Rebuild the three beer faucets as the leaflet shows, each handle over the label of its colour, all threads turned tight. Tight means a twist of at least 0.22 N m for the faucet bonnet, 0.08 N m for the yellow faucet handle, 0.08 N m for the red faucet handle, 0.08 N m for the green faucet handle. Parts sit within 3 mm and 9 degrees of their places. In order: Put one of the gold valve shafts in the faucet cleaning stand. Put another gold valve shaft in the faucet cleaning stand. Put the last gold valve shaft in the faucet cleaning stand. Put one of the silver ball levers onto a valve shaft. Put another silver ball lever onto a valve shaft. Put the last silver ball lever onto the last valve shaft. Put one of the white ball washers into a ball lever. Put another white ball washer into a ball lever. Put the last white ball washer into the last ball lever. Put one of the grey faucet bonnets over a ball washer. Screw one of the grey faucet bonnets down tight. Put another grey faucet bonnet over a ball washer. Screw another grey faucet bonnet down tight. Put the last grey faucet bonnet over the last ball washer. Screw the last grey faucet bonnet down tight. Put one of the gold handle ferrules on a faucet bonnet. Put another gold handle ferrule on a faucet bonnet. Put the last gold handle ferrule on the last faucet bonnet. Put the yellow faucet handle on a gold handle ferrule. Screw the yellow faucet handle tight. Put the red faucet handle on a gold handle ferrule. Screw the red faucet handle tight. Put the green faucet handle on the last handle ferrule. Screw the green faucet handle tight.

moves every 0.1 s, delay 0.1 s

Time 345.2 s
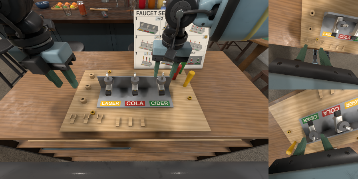C551 R528572328499600500400499509049e596513291 L447562305501600501600499494040e378520273 E500551

R521494497500490499500
R524502496500489499500
R528512495500486500500
R536524494500483500500e531514485
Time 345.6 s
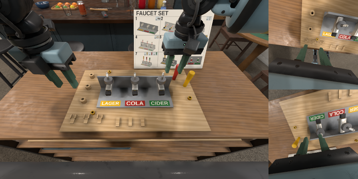C551 R535567327500600500400500497035e603513287 L447562305501600501600499494040e378520273 E500551

R542533493500481500500e534519482
R542538492500480500500e533523481
R538539493500482500500e528523482
R533536494500484500500e522520484
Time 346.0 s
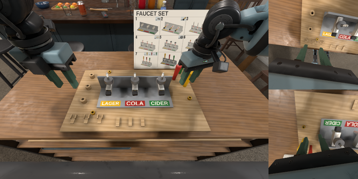C551 R554581324499600500406499467035e617521280 L447562305501600501600499494040e377521273 E500551

R524530496500488500500
R513522498500494500500
R504514499
hold
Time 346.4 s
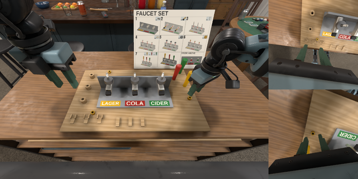C551 R565594322499600500413499451035e624528275 L447562305501600501600499494040e377521273 E500551

hold
hold
hold
hold
R501510501
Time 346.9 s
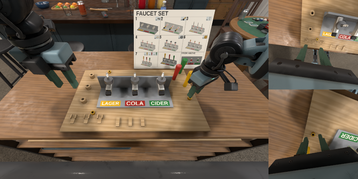C551 R565596322499600500413500451035e625529275 L447562305501600501600499494040e378521273 E500551

R501520502
R500523501
R500519500501500500500
R500511500
